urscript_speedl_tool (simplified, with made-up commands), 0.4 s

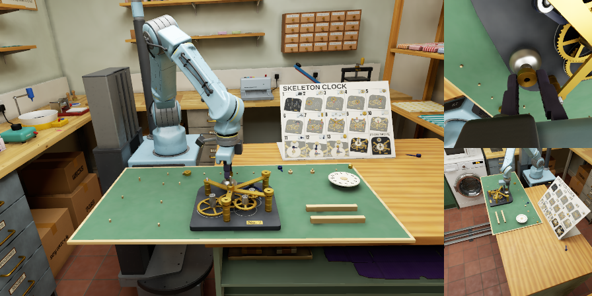R 3 400 799, 0 100 0, -20 0 -98, 24. Base. Camera 482, -2 38 93, 100 5 0

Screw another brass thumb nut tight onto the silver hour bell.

speedl(in_tool([0.025, 0.012, 0.000, -0.02, 0.00, 2.17]), a=5)
rq_move(198)
set_base([0.000, 0.000, 0.000])
